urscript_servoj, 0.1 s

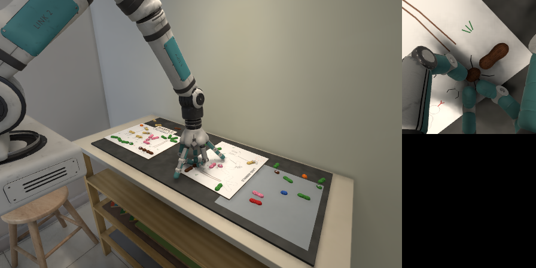R joints 15 37 112 -15 32 -76, 521 -159 16, -4 -13 -99, 28 95 -14, 18, tips 0 -17 134, 108 -35 134, 10 14 133, -9 13 133, -107 -35 135. Torso joints 669. Base. Camera -5 -543 453, 74 52 -43, 58 -81 3
servoj([0.2627, 0.6513, 1.9511, -0.2588, 0.5563, -1.3294])
rq_move(226)
set_thumb([0.000, -0.017, 0.134])
set_index([0.108, -0.035, 0.134])
set_middle([0.010, 0.014, 0.133])
set_ring([-0.009, 0.013, 0.133])
set_little([-0.107, -0.035, 0.135])
set_torso([0.669])
set_base([0.000, 0.000, 0.0000])

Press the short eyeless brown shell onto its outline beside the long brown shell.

rq_move(223)
set_thumb([0.000, -0.018, 0.133])
set_index([0.112, -0.037, 0.130])
set_middle([0.011, 0.015, 0.132])
set_ring([-0.010, 0.014, 0.133])
set_little([-0.112, -0.037, 0.130])
set_base([0.000, 0.000, -0.0004])
